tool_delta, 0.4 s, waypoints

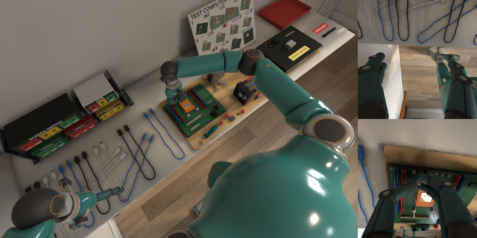R -53 750 461, 4 100 4, 69 -6 72, 2, tips 0 -10 145, 12 9 147, -12 8 146. L -274 578 -12, 0 100 0, 81 0 58, 126, tips 0 75 145, 12 -74 147, -12 -74 147. Base. Camera 795, -5 90 43, 100 5 0

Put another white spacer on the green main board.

R500500500500500500509t500496500i500505500m500505500 B500500500
